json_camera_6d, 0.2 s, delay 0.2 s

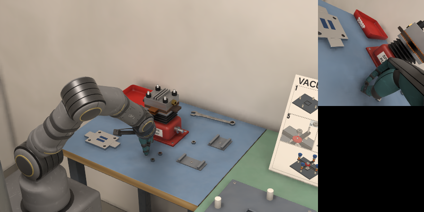R -38 142 1722, 3 85 52, 22 -51 83, 5, tips 13 27 104, 13 50 105, 6 38 52. Camera 1847, -4 -85 -52
{"arm": {"position": [-0.038, 0.142, 1.722], "rotation": [-0.976, -0.085, 0.202, 0.216, -0.512, 0.831], "gripper": 0.005, "thumb": [0.013, 0.027, 0.104], "index": [0.013, 0.050, 0.105], "middle": [0.006, 0.038, 0.052]}}

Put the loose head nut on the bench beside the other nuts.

{"arm": {"position": [-0.038, 0.142, 1.722], "rotation": [-0.976, -0.085, 0.202, 0.217, -0.513, 0.831], "gripper": 0.012, "thumb": [0.013, 0.021, 0.104], "index": [0.013, 0.057, 0.105], "middle": [0.006, 0.037, 0.056]}}
